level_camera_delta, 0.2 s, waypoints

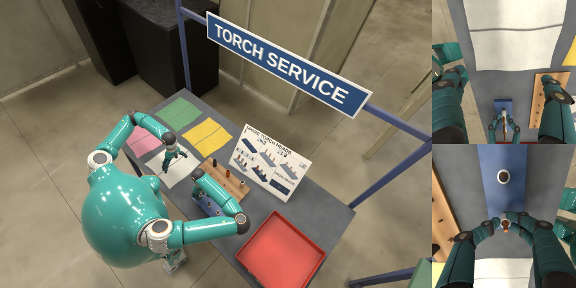R -85 1251 537, 0 100 0, -71 0 -71, 11, tips 0 -14 145, 12 11 146, -12 16 147. L -238 1178 701, -1 100 -2, 77 1 64, 126, tips 0 75 145, 12 -74 147, -12 -74 147. Base. Camera 2166, 0 82 58, 100 0 0

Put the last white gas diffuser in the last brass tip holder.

R500509500500500500489t500505499i500498500m500493498 L500500500 B500500500
